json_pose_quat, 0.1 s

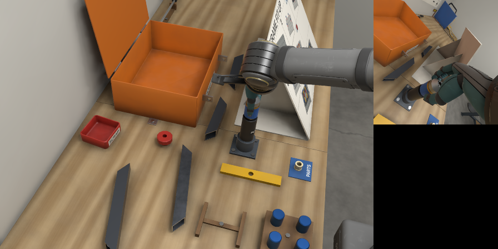R 411 -241 1006, 0 0 -100, -6 -100 0, 38, tips 13 14 104, 20 65 105, 6 65 105. Base. Camera 388 436 1608, 17 -68 -71, -96 -27 3
{"arm": {"position": [0.411, -0.241, 1.006], "rotation": [0.002, -1.000, 0.030, 0.000], "gripper": 0.038, "thumb": [0.013, 0.014, 0.104], "index": [0.020, 0.065, 0.105], "middle": [0.006, 0.065, 0.105]}, "base": [0.000, 0.000, 0.000]}

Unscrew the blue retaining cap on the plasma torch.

{"arm": {"position": [0.411, -0.240, 1.006], "rotation": [0.001, -0.957, 0.292, 0.003], "thumb": [0.013, 0.014, 0.105]}}
